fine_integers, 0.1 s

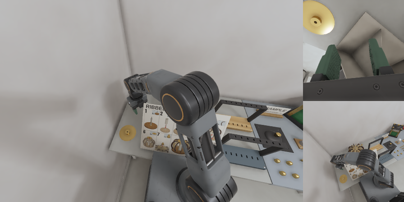R 382 313 173, -7 -9 -99, 72 -69 1, 50. Base. Camera 14 179 737, 61 10 -79, 17 -99 0
38249,31320,17273,28398,12109,-1544,4954,0,0,0

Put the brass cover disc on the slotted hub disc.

34507,34513,13698,27988,13447,-1025,4954,2,-3,0
